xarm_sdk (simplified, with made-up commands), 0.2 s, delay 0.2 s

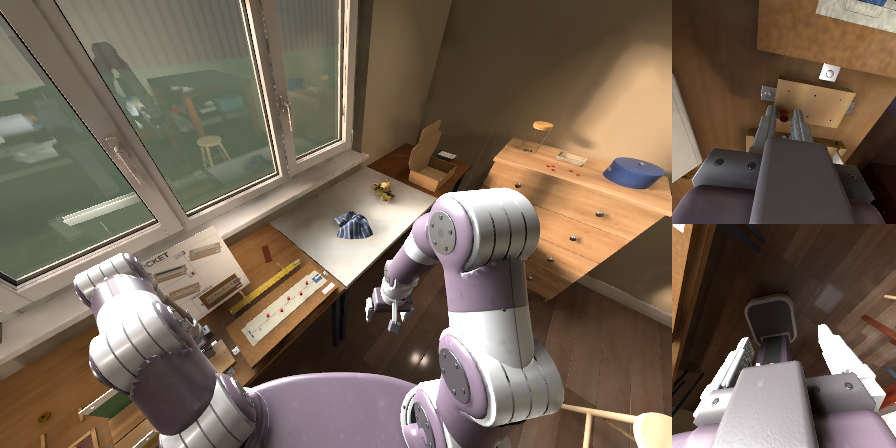R 314 -153 239, 0 0 -100, 0 -100 0, 94. L 288 441 39, 0 0 -100, -70 -71 0, 24. Base. Camera 24 1 899, 72 -1 -69, -1 -100 0
right.set_servo_cartesian([314.3, -153.4, 238.6, 179.9, 0.1, 0.0])
right.set_gripper_position(850)
left.set_servo_cartesian([287.5, 440.8, 39.0, 179.9, 0.1, -44.7])
left.set_gripper_position(218)
base.move(0.0, 0.0, 0.0)

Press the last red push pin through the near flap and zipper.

right.set_servo_cartesian([314.0, -153.6, 238.6, 180.0, 0.1, 0.0])
left.set_servo_cartesian([287.5, 440.7, 35.2, 179.9, 0.2, -44.8])
base.move(-0.1, 0.1, 0.0)
